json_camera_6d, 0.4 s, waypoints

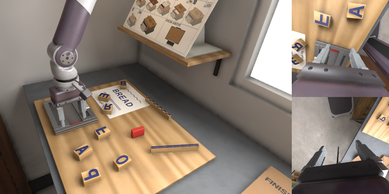R -226 142 174, -7 84 54, 40 -47 78, 94. L -244 68 673, -8 83 55, -75 31 -59, 62. Base. Camera 514, 6 -84 -54
{"right": {"position": [-0.226, 0.142, 0.174], "rotation": [-0.912, -0.268, 0.309, 0.404, -0.470, 0.784], "gripper": 0.094}, "left": {"position": [-0.244, 0.068, 0.673], "rotation": [0.660, 0.454, -0.599, -0.747, 0.314, -0.586], "gripper": 0.062}, "base": [0.000, 0.000, 0.000]}

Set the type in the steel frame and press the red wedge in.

{"right": {"position": [-0.226, 0.142, 0.174], "rotation": [-0.912, -0.269, 0.309, 0.404, -0.472, 0.783], "gripper": 0.094}, "left": {"position": [-0.194, 0.133, 0.601], "rotation": [0.713, 0.423, -0.560, -0.698, 0.345, -0.628], "gripper": 0.062}, "base": [0.000, 0.000, 0.000]}
